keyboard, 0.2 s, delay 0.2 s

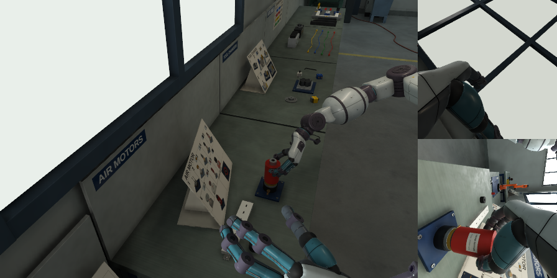R 265 856 1004, -75 66 10, -13 0 -99, 59, tips 22 18 153, 34 98 154, 9 97 155. L 84 402 330, -51 -17 84, 75 39 53, 119, tips 21 14 152, 30 -130 154, 6 -130 154. Base. Camera 1003, -1 58 82, 100 2 0

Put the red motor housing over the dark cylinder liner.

R> f5 s1 x15
